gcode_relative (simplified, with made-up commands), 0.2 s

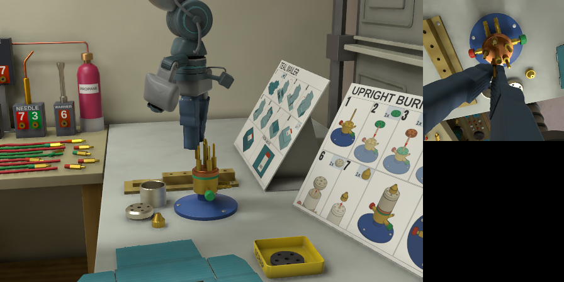R 618 -116 140, 1 0 -100, -82 -57 -1, 3. Base. Camera 97 -1012 427, 52 82 -26, 84 -54 -1

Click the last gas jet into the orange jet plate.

G91 G1 X-0.6 Y-0.4 Z-14.4 A0.0 B0.0 C0.0 S0.0
